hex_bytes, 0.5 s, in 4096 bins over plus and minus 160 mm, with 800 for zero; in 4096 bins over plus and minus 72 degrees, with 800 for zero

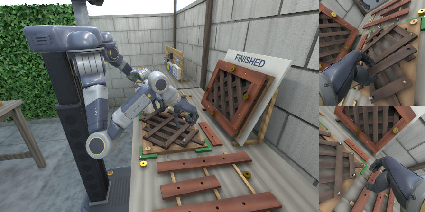R 95 363 571, 1 100 0, 96 -1 29, 41, tips 14 19 124, 24 74 126, 6 75 125, -10 40 66, -22 40 59. L -23 442 864, 1 100 -1, -78 2 62, 26, tips 14 -26 124, 24 -66 125, 6 -66 125, -10 -43 55, -22 -42 51. Base. Camera 536, -2 43 90, 100 4 0

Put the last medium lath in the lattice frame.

8077FF7FD80080080092F8008008008008008008008008008008008008008008008107F68208018007F7E28800800800800800800800800800800800800800800800800800800
